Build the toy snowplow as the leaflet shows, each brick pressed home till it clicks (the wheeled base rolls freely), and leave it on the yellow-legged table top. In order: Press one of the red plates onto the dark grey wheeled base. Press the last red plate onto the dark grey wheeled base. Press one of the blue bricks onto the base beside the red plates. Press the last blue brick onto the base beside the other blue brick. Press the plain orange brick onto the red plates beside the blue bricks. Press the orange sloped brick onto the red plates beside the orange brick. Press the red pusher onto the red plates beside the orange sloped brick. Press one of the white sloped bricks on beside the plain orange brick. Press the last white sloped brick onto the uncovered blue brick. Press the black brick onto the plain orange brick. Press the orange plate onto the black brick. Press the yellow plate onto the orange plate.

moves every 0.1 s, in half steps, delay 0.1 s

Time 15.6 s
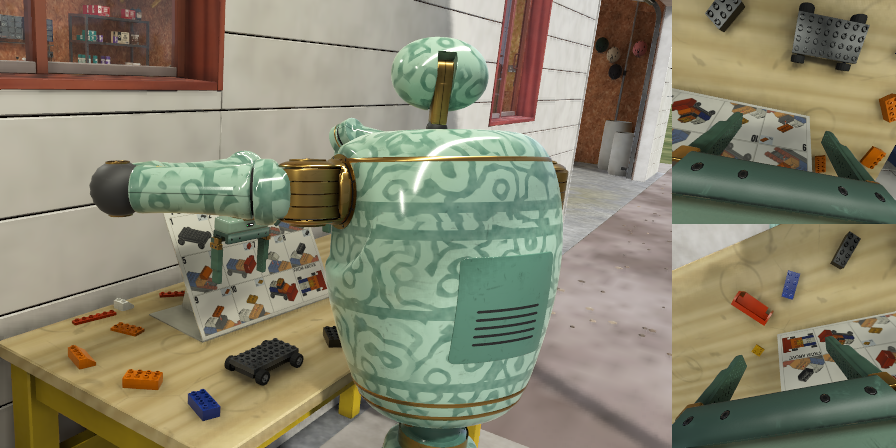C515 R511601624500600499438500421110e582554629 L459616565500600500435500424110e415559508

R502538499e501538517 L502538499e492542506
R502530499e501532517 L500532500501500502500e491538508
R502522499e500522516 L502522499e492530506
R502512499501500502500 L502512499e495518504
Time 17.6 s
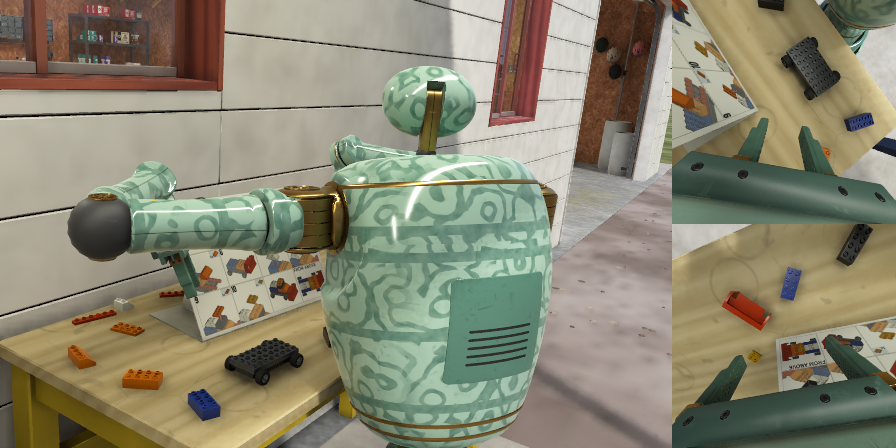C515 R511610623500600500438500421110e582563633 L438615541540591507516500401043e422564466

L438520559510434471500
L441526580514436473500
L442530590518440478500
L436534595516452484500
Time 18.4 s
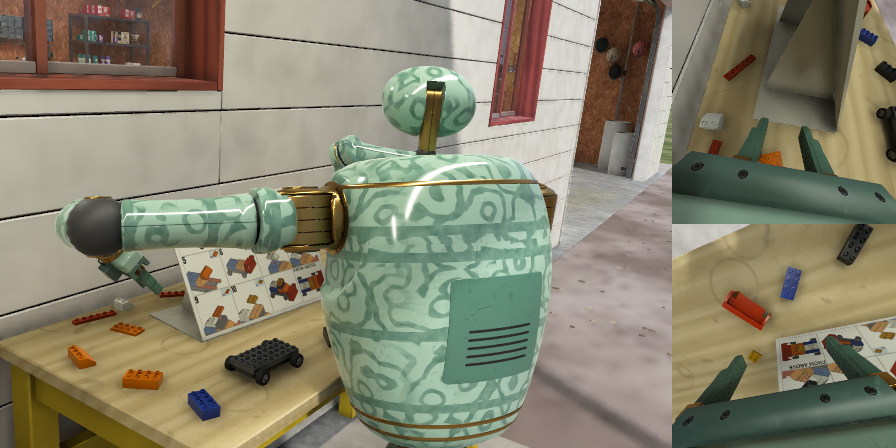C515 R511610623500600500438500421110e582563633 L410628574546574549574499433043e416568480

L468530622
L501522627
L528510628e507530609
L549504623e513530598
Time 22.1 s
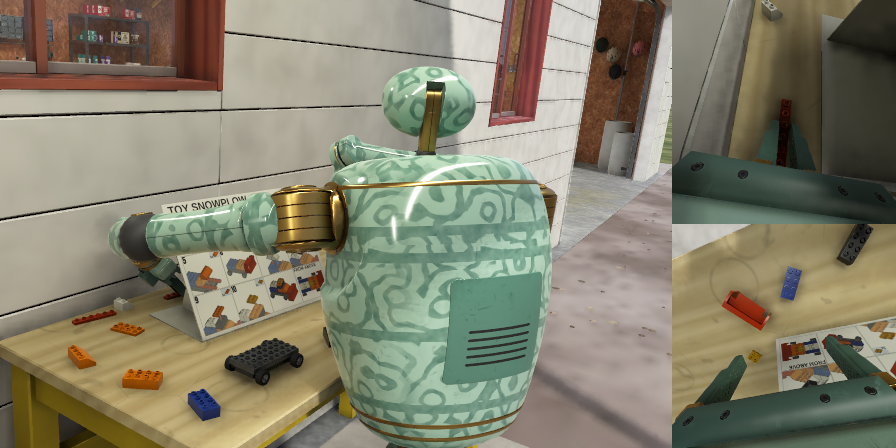C515 R511610623500600500438500421110e582563633 L416647621545574550574500433015e419586530

hold
hold
L502484499
L499468493
L485462463500506500500
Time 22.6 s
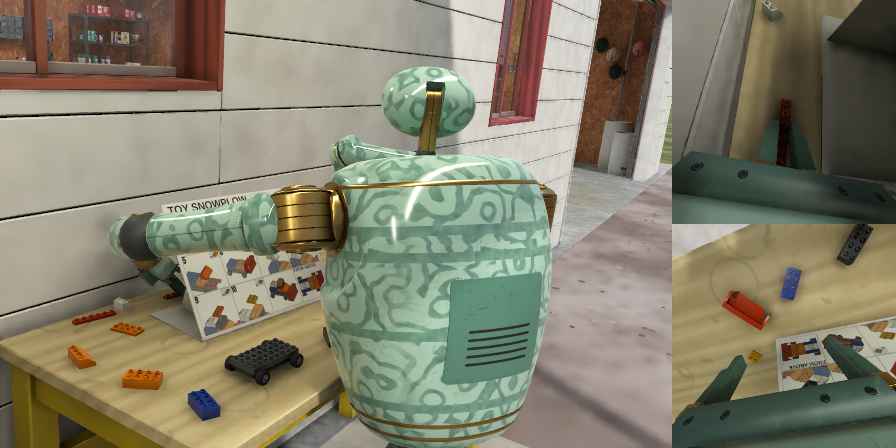C515 R511610623500600500438500421110e582563633 L416647622545574549574500433015e419586530

L471468428500512500500
L460480398502518499500
L454492382499522498500
L452498373499526498500
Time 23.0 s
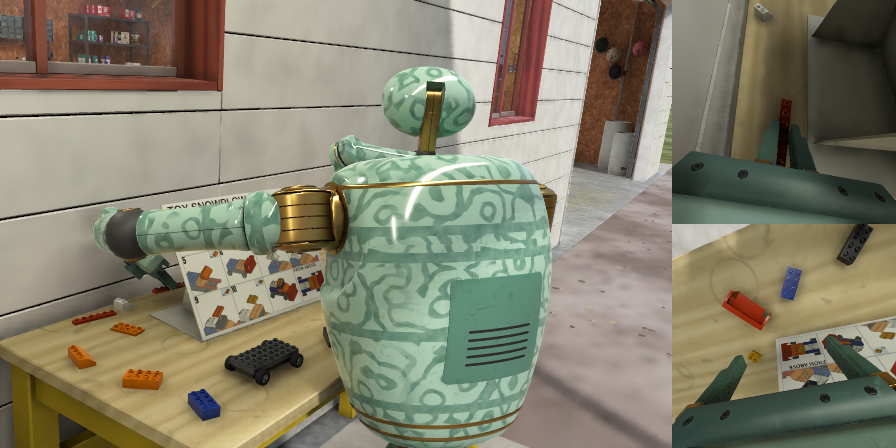C515 R511610623500600500438500421110e582563633 L411640609548574547569501428015e415582520

L458500371499528498500
L479502367500530500500
L504500367500530500500
L538500373499528498500
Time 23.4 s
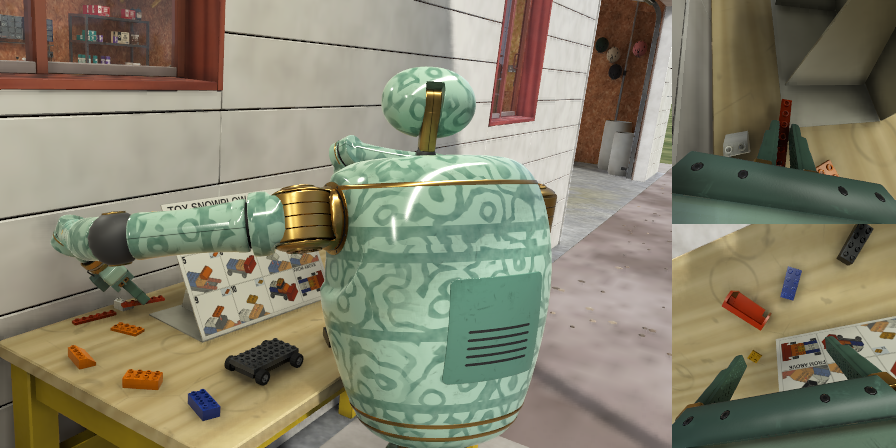C515 R511610623500600500438500421110e582563633 L403640583556574537554501416015e413580506

L564500382499528498500
L587500395499530498500
L599500403499528498500
L601502409499526498500
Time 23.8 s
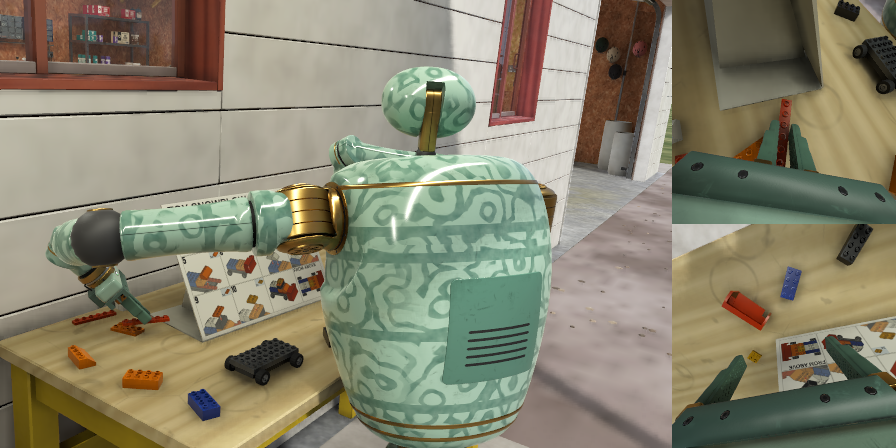C515 R511610623500600500438500421110e582563633 L414640559562575525536501407015e415574486

L595508414499524498500
L571522436499518498500
L547534459500510497500
L522534479
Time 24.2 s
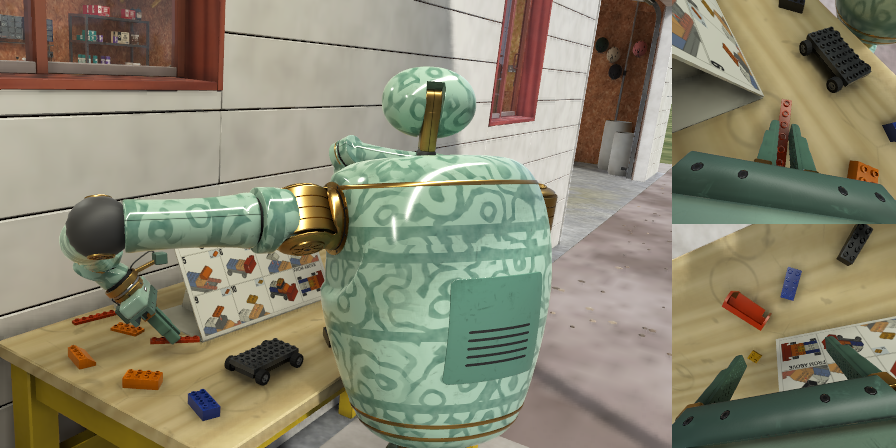C515 R511610623500600500438500421110e582563633 L433642542565575515521500402015e419567474

L508524494
L502512499
L502504499
hold
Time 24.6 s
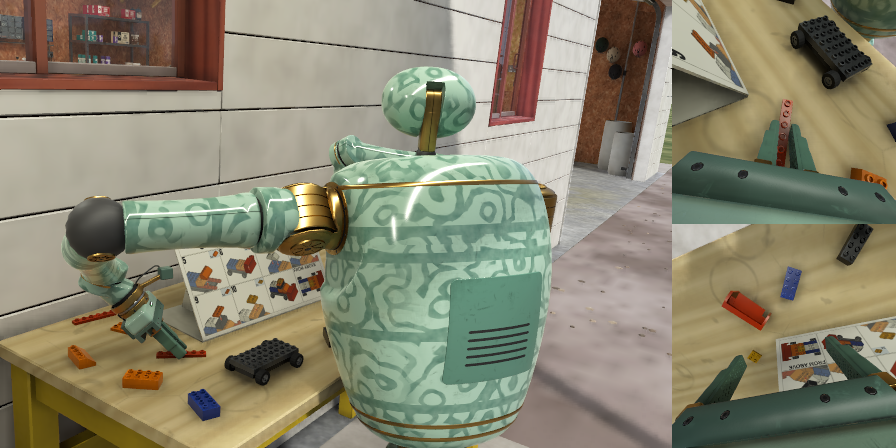C515 R511610623500600500438500421110e582563633 L436648540566574514520500402015e418567474

hold
L500500500
L503498500500500500510
L503498500500500500504
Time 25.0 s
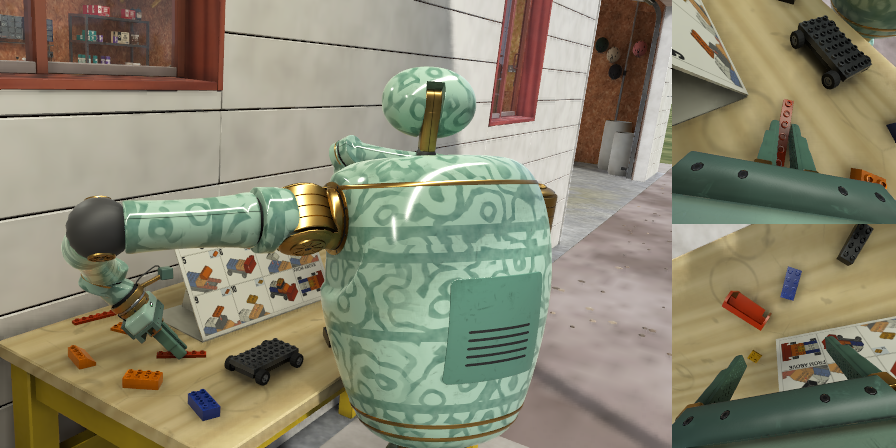C515 R511610623500600500438500421110e582563633 L436648539566574514520500402016e418567474

L502496499501500502507
L499484498
L497470500500502500500
L482466507498518504500
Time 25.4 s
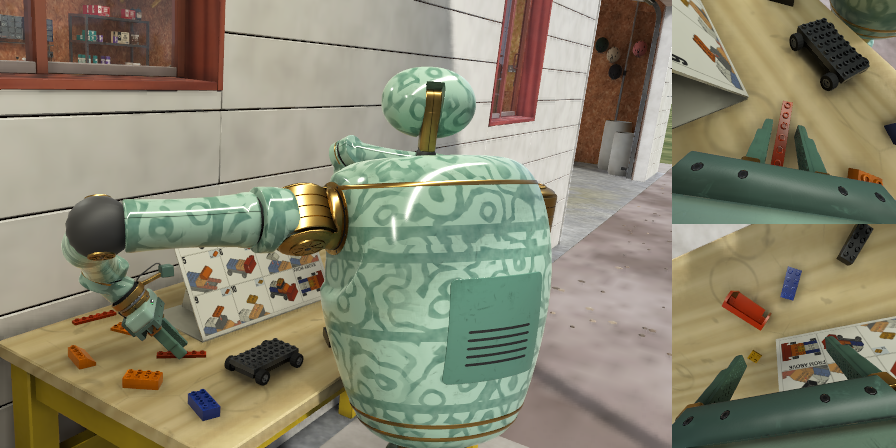C515 R511610623500600500438500421110e582563633 L436645539566574514520501402032e419567473

L464468516498536510504
L451478522500554516500
L444486523500564518500
L441492523502568522500
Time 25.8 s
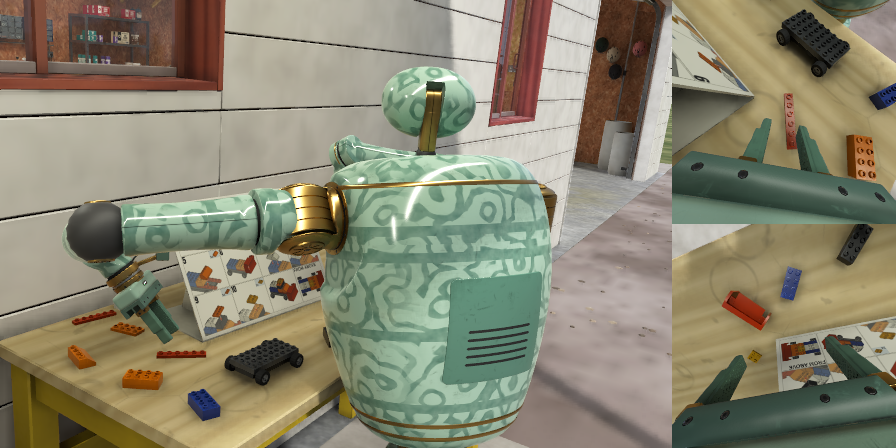C515 R511610623500600500438500421110e582563633 L428640543561579495491501400036e417570479

L439496524505570522500
L442498524507572521500
L444498526508572519500e493512558
L444496526512570518500
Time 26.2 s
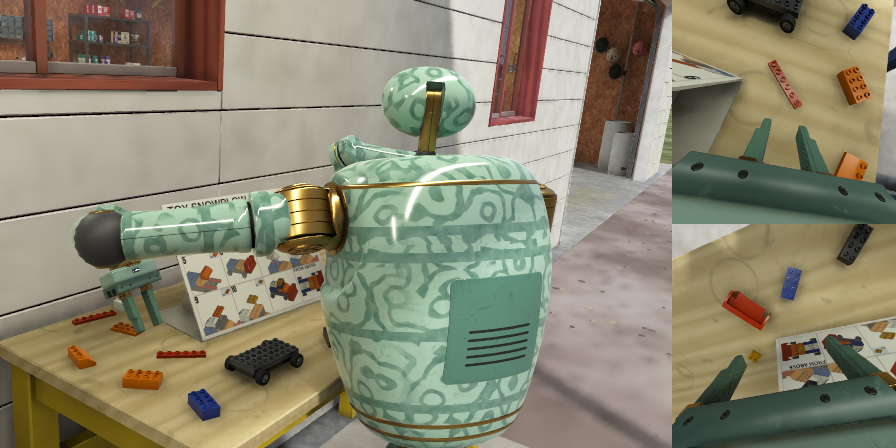C515 R511610623500600500438500421110e582563633 L416639548541587473444500417036e414577493

L444496526514570517500
L445496527516572513500
L447496530517572512500
L447496530518570509500
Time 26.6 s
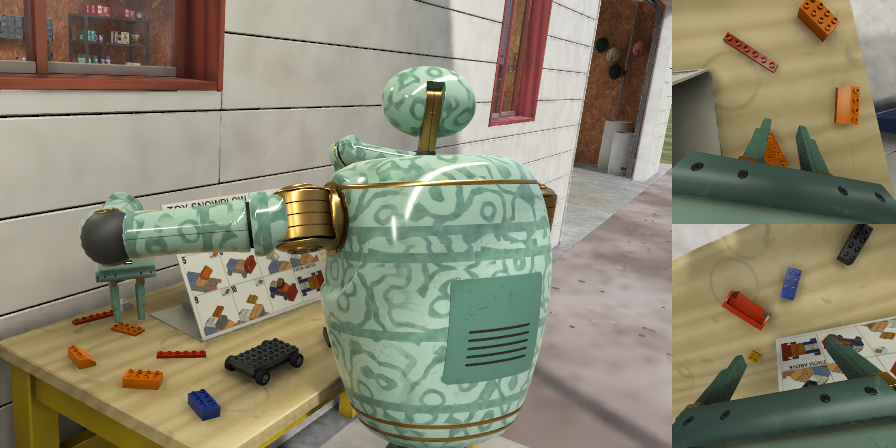C515 R511610623500600500438500421110e582563633 L404638554516593468411500455036e413578501

L449498532521570506500
L449496532521570503500
L447496533521572501500
L447496536522572498500
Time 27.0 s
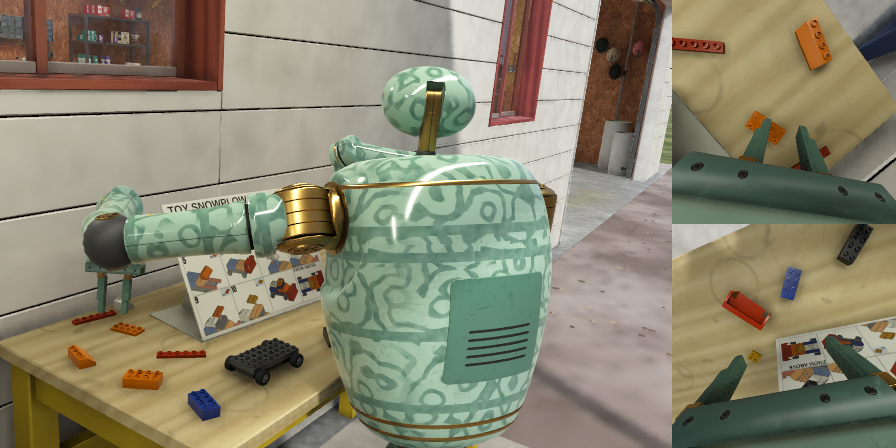C515 R511610623500600500438500421110e582563633 L393638561499598479400500504036e413581502

L448498538519570495500
L448500538518568493500
L450504536516566492500
L462518529515552493500
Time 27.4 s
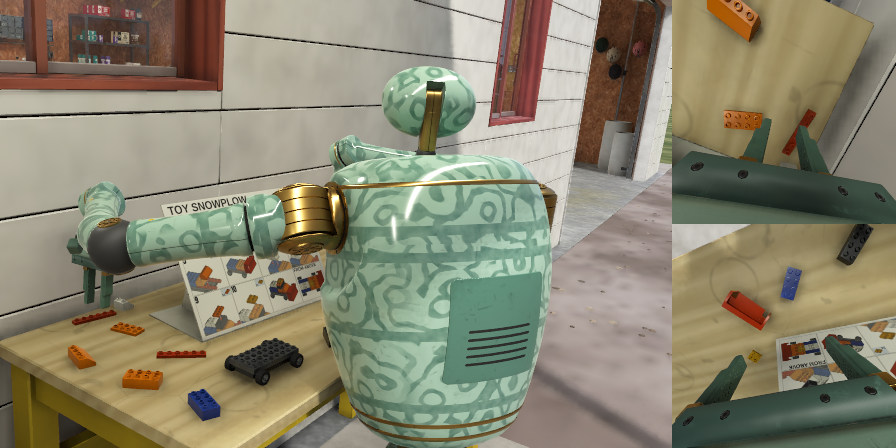C515 R511610623500600500438500421110e582563633 L382638568497600494414501551036e414584505

L476530518509534495500
L488530507504516499500
L495522504
L501512502
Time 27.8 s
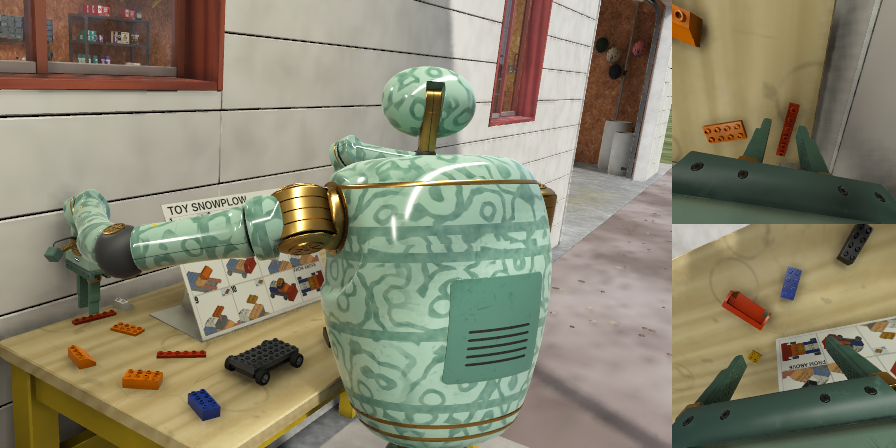C515 R511610623500600500438500421110e582563633 L377643572500600499427500568036e415587510

L502504499500500500500
hold
hold
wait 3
L497502503
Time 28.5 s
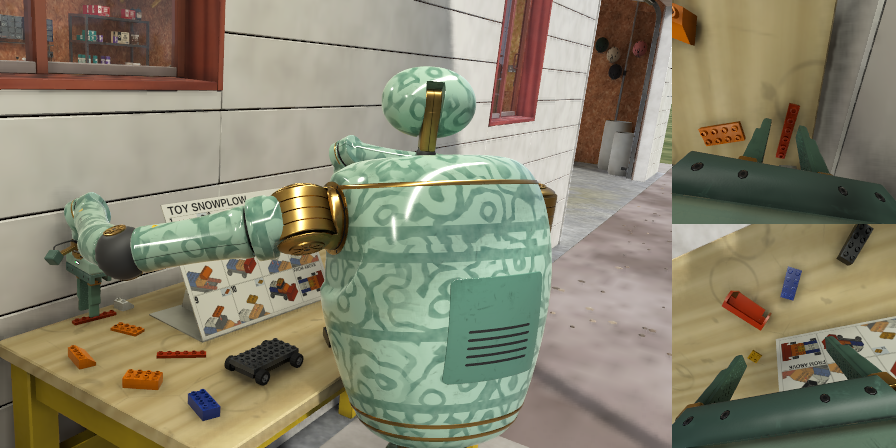C515 R511610623500600500438500421110e582563633 L377644572500600499427500568036e415588511

L495506507
L496510508502500499500
L495514507
L497514503
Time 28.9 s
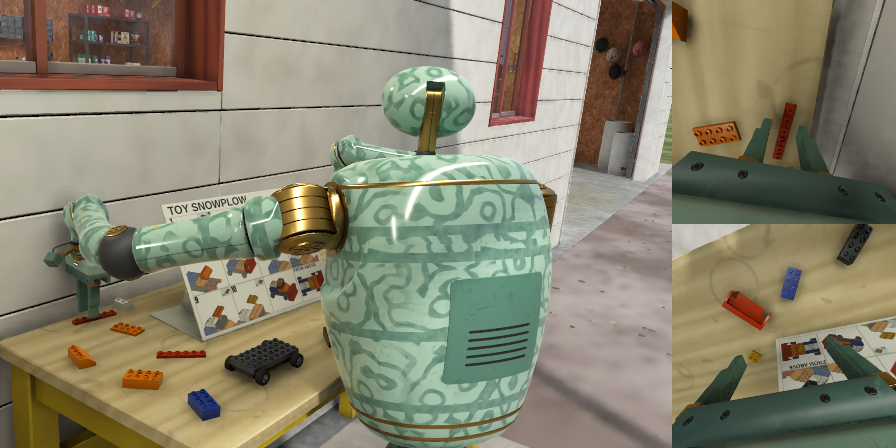C515 R511610623500600500438500421110e582563633 L376646573501600500427500568036e416589512

L500510500
hold
hold
hold
L500500500500500500464
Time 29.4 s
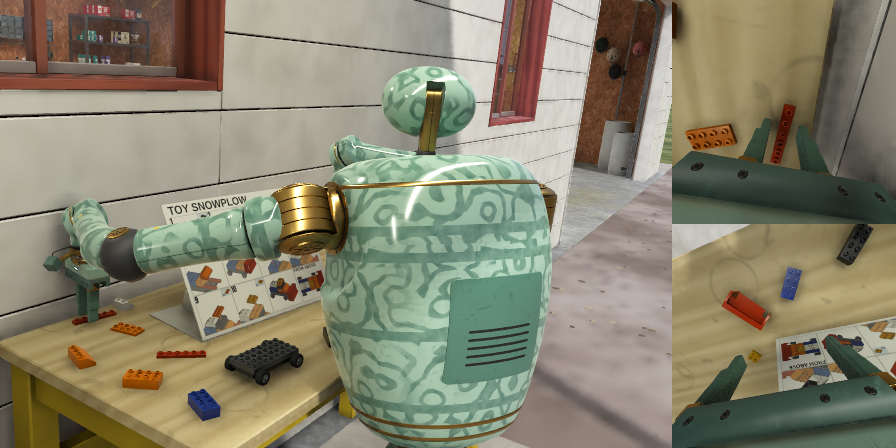C515 R511610623500600500438500421110e582563633 L376648574500600500427500568036e416590513

hold
hold
hold
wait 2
R513502494500500500473 L502482499
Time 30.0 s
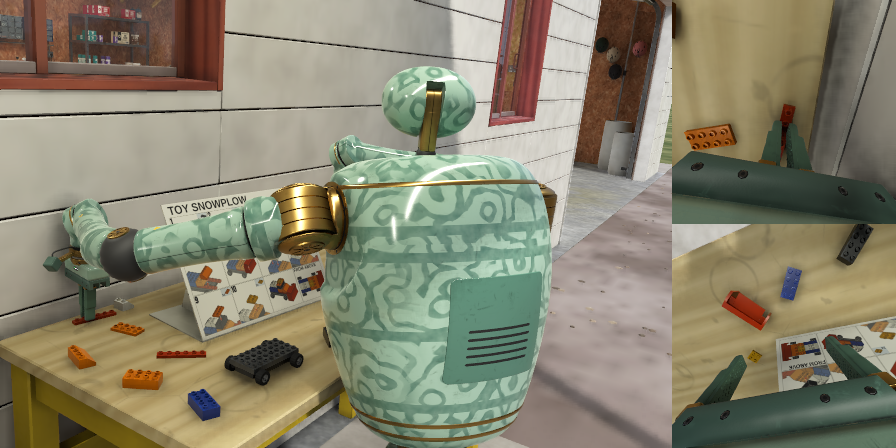C515 R511610623500600500438500421110e582563633 L376648574501600500427500568009e416590514

R531508490 L502462499
R557518481 L506432495
R581526475 L517408489
R600532467 L544404472
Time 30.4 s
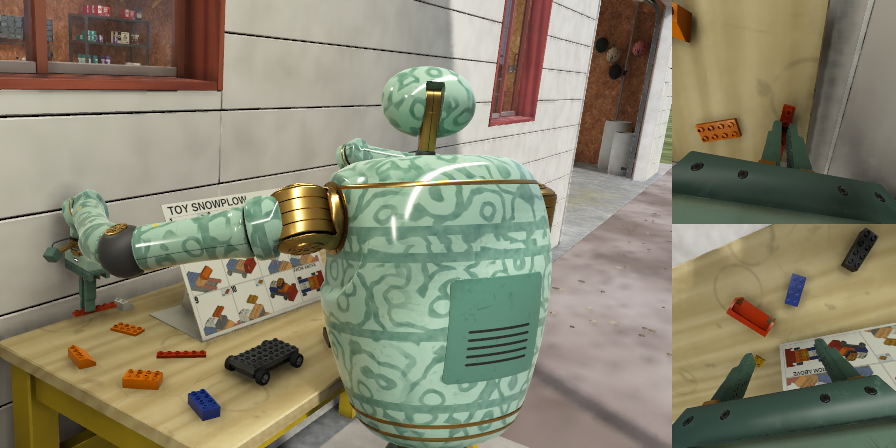C515 R517612622500600500438500421083e588564634 L376641574500600500427500568009e415587512

R610534464 L573416453500500500500
R613534461 L594444438
R612534462 L605468432
R600532467 L609482428
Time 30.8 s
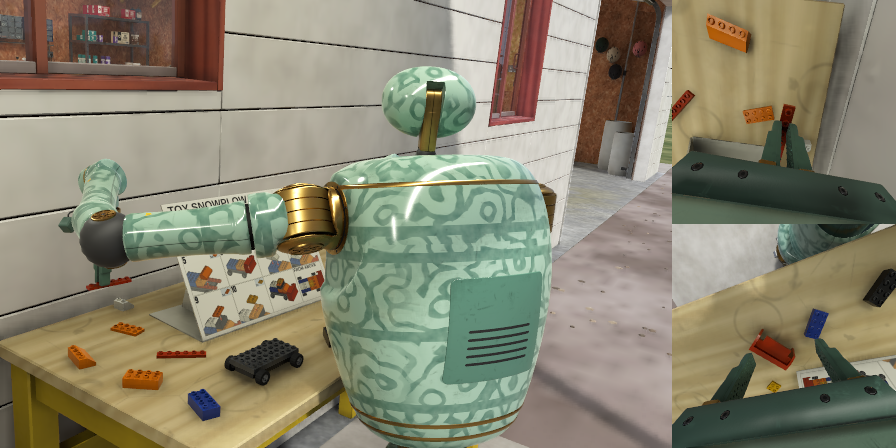C515 R538619615499600500438500421083e608569635 L389624565499600501427499568009e413578497

R584528472 L612484428500500497500
R559518480 L617484437
R537510488 L621486452
R516504494 L625486475
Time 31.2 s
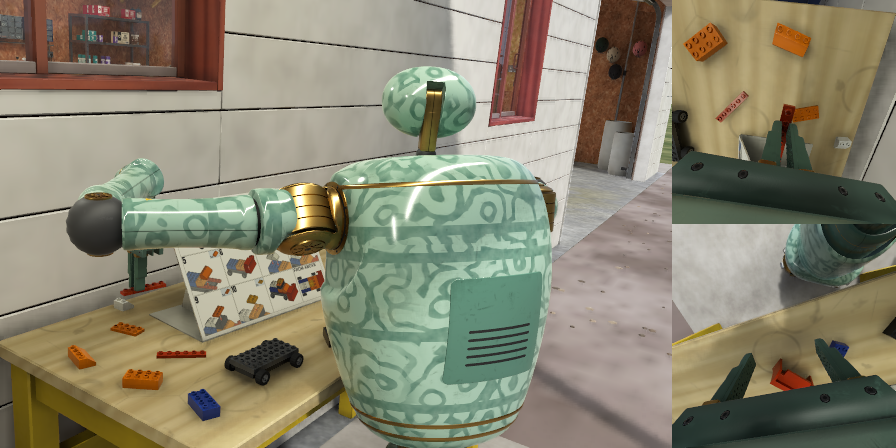C515 R556624609499600500438500421083e625572631 L412620551499600501427498568009e417566478

L628486498
R500500500 L627486525
L621486546500500497500e473570605
L618486558e478568640
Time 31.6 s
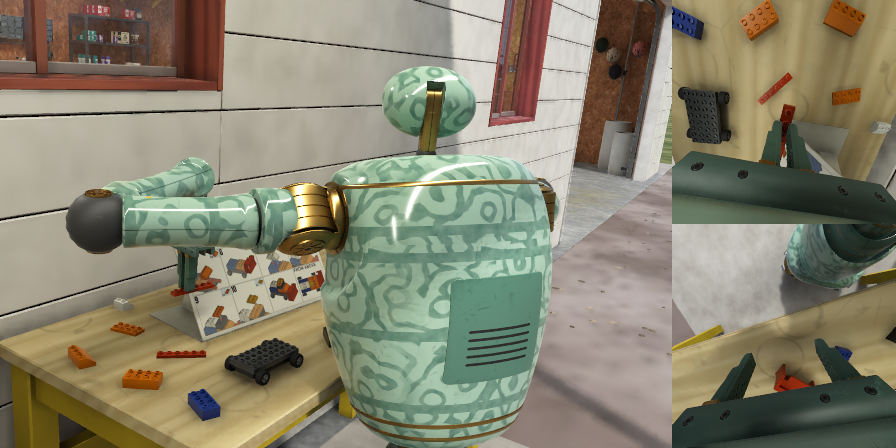C515 R558625608500600500438500421083e627572630 L438617550499600500427499568009e416568481

L618486564
L616492565
L611502562
L592526549
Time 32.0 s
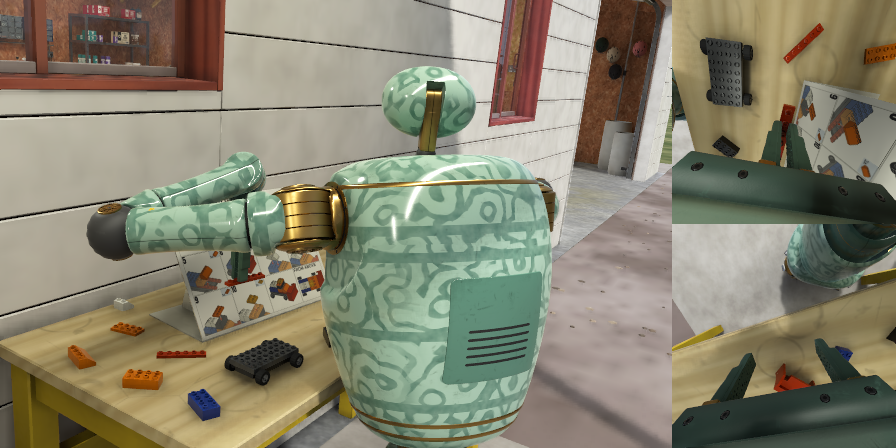C515 R558625608500600500438500421083e627572630 L462615562499600500427500568009e413578512

L566548533
L534550516
L512538505e511542501
L503520500
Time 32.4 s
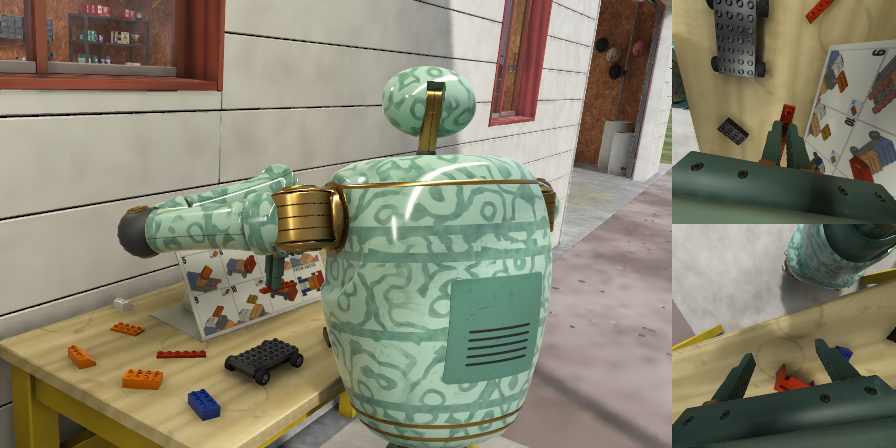C515 R558625608500600500438500421083e627572630 L476622570499600500427500568009e419585530

hold
hold
hold
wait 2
B500499503
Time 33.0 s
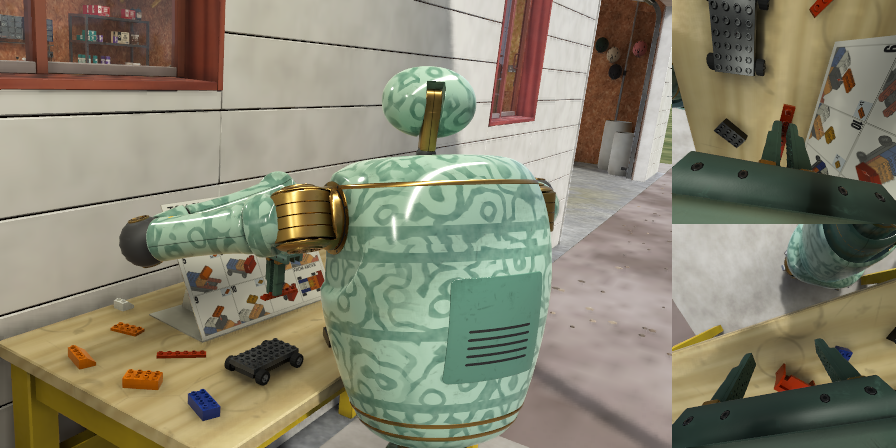C515 R558625608500600500438500421083e627572630 L477625570500600500427500568009e419588529

B500497512
B499494525
B498490539
B498487551
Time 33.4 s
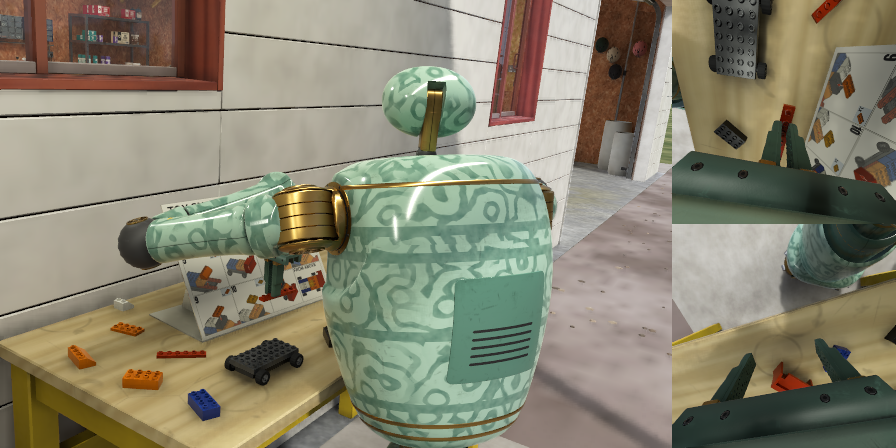C515 R555625609500600500441500419083e624572633 L476625568500600500424500565009e420588525

B499484561
B499482568
B498480574
B498480578
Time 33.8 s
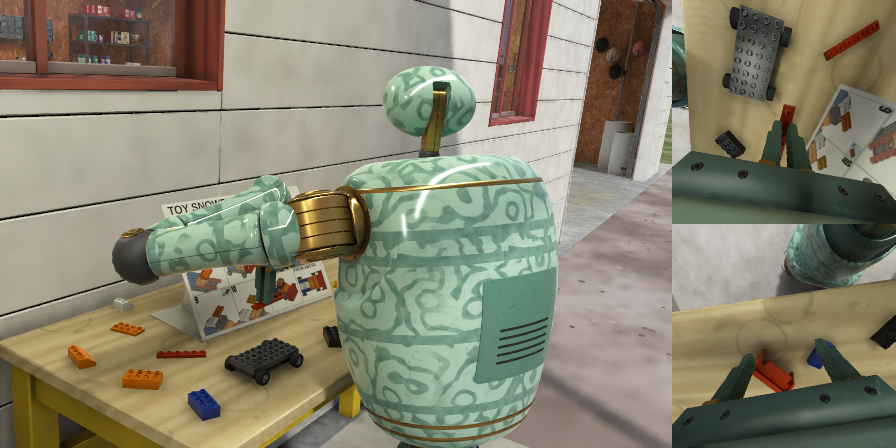C515 R544625610500600500455500411083e607572645 L472625555500600500414500552009e425588504

B498480579
B498480577
B498481571
B499483565
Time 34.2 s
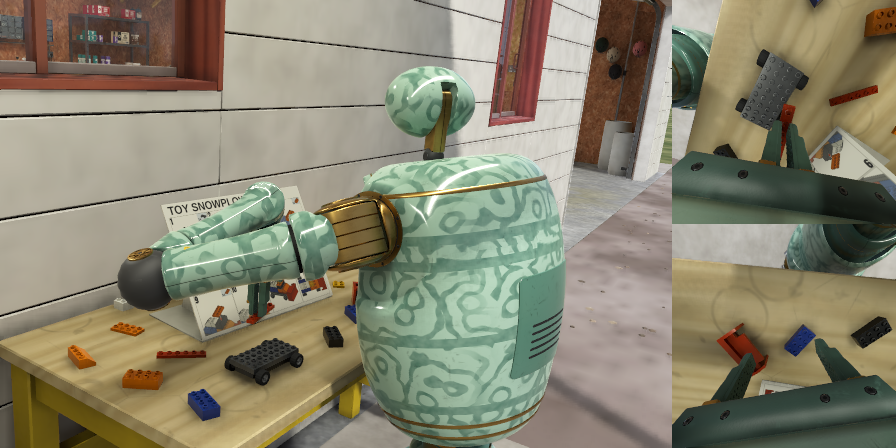C515 R529625607500600500477500403083e583572656 L472625538500600500405500531009e437588478

B499486556
B499489545
B499492533
B499495519
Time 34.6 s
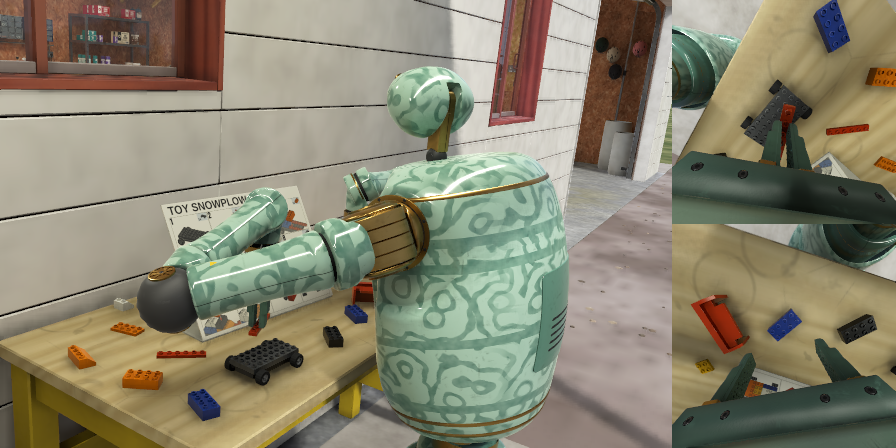C515 R518625604500600500493500400083e564572661 L473625526500600500401500515009e449588460

hold
hold
hold
hold
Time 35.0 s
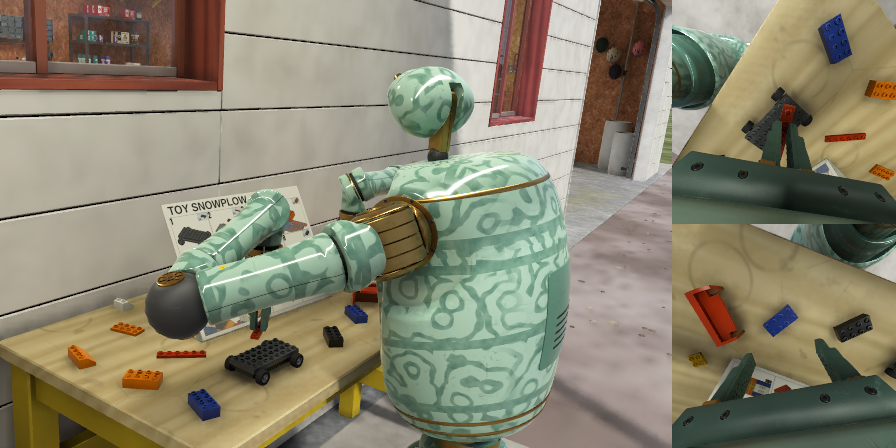C515 R517625603500600500496500400083e560572661 L474625524500600500401500512009e452588457

R504504499500494497500 L503500510500506500500
R509512498501486494500 L505502525500516500500
R513522500501474489500 L507508543500532500500
R518528500501462486500 L510512559500546500500
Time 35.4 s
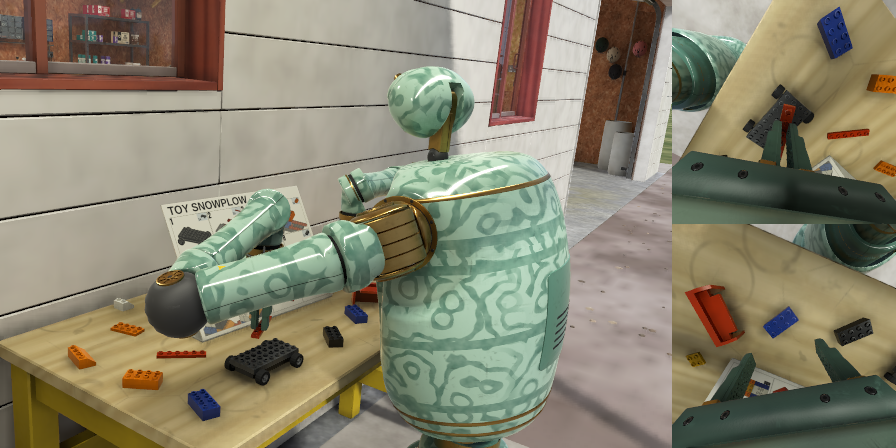C515 R517626603502600500501500400083e559573661 L474625526500600500401500517009e451589460

R521534501503456482500 L512516568500554500500
R523536502503456482500 L512520568500554500500
R518534500504466486500 L508530550501540502500e508530550
R513530500504480492500 L506536526501524502500e512534521
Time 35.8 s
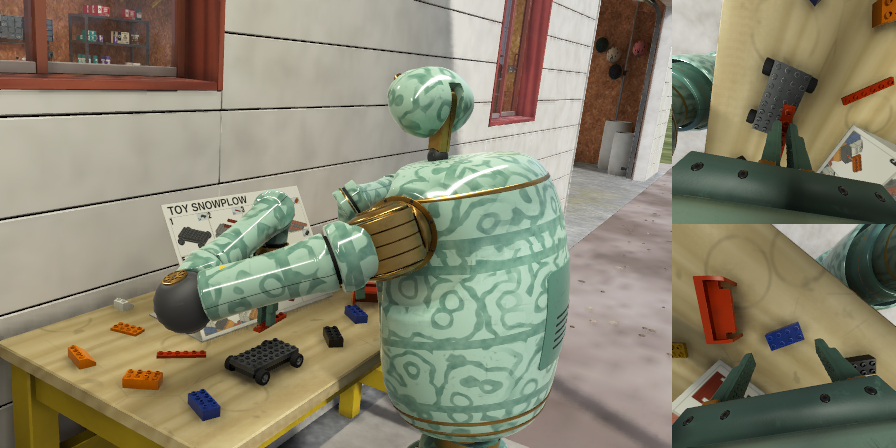C515 R521633603513599504530500405083e556578659 L476629539501600499414501551009e450594475

R506524498502490496500 L502532509
R502518499 L501522502
hold
hold
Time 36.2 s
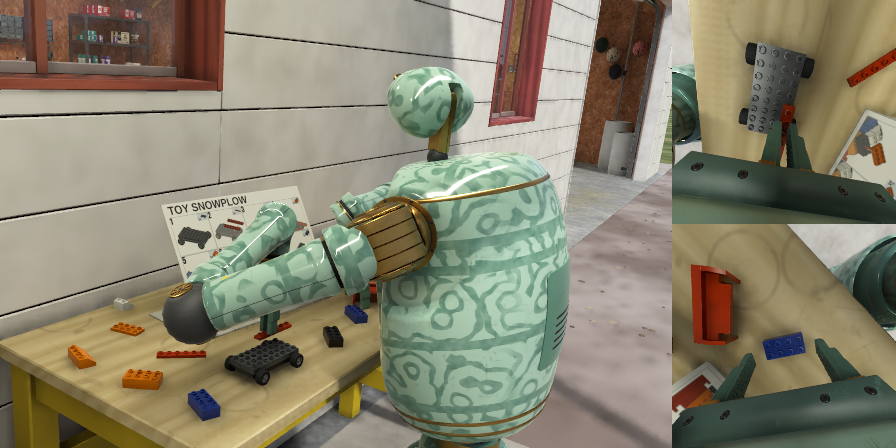C515 R523639603516598507540500408083e555581658 L477635543500600500420500560009e453600478

hold
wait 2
R502508499 L502508499
R502520499 L500516497
R502532499 L500512497499500498500
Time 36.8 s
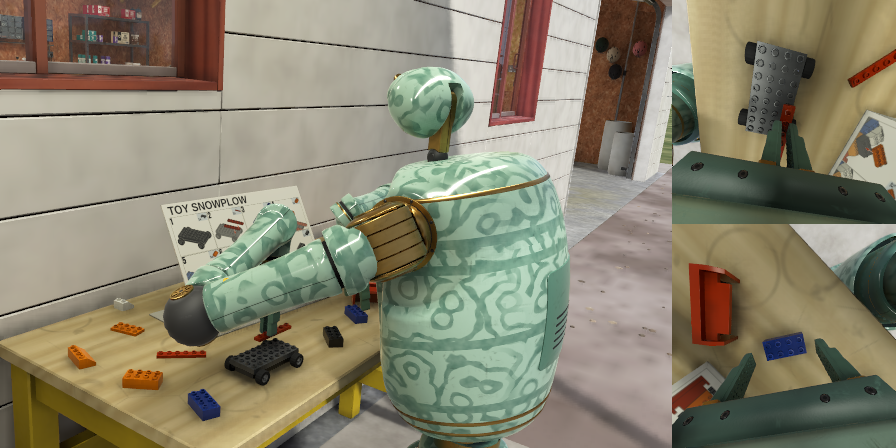C515 R523640603516598507539500408083e555582658 L477636543500600500419500559009e453601477

R500538500500500503500
R501532502
R501520502
R502508499
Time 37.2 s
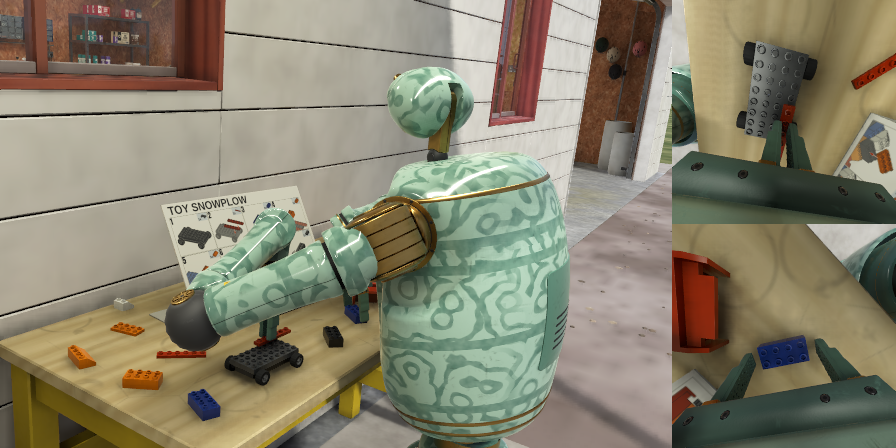C515 R523647603515599507539500408083e557587658 L477638543501600499419501559009e454602477

L500500500
hold
hold
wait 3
R500500500500500500467 L501508502
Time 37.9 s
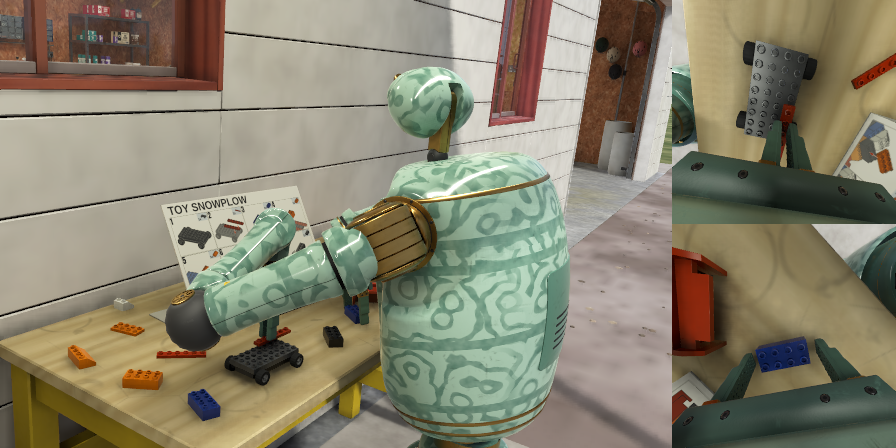C515 R523648603515599507539500408083e557588657 L477638543501600500419501559009e454602477

L501516502
L503520500
L502520499
L500518497
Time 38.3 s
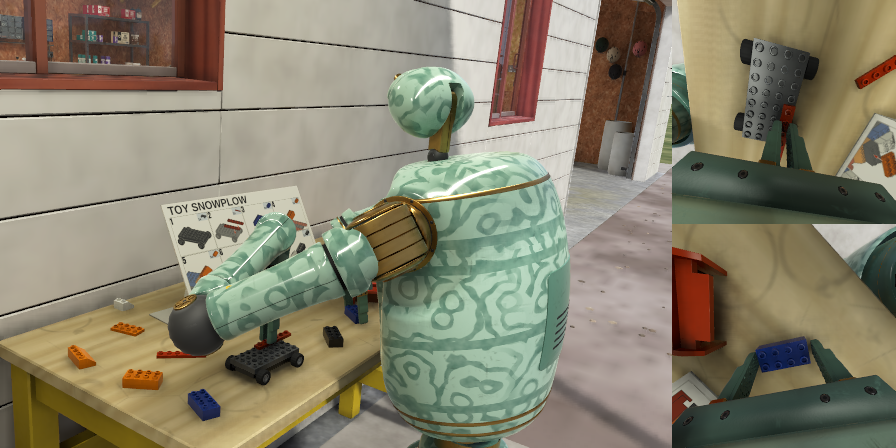C515 R523648603515599507539500408063e557588657 L477640543500600500419500559009e455604477

hold
hold
hold
hold
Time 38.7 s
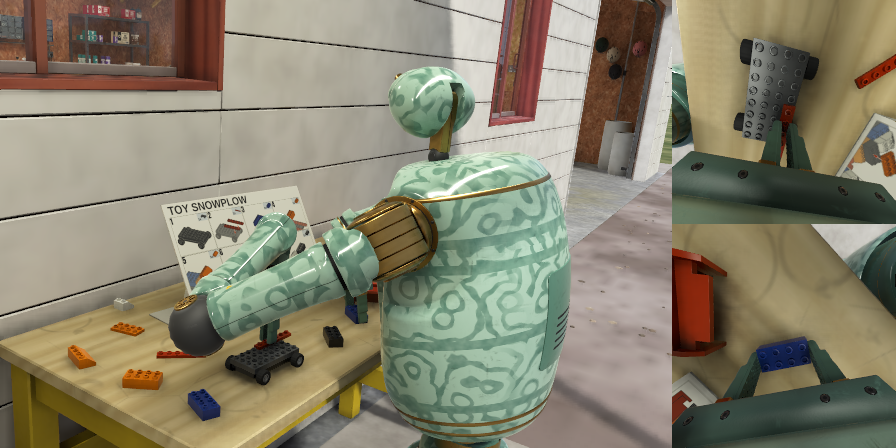C515 R523648603515599507539500408063e557588657 L477640543500600500419500559009e455604477

R496500501
hold
hold
hold
L500508497
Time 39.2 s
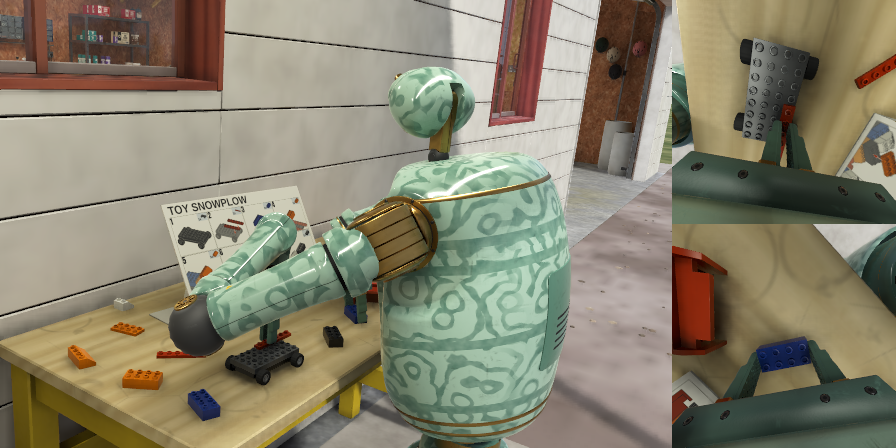C515 R523648603515599507539500408063e557588657 L477640543500600500419500559009e455604477

L502502499500500500510
L503500500500500500504
L503500500
hold
